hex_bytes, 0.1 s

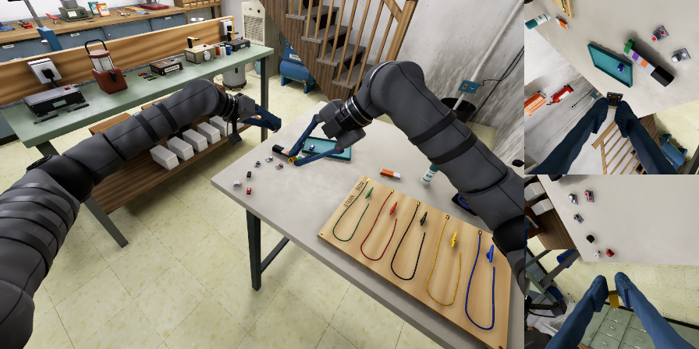R 91 374 454, -57 80 17, 53 52 -67, 10. L 39 389 635, 75 54 38, -66 58 48, 10. Camera 551, 0 69 72, 100 0 0

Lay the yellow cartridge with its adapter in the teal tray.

7EB7D87A986978B9FDFF27E978180283B7D5743FF2
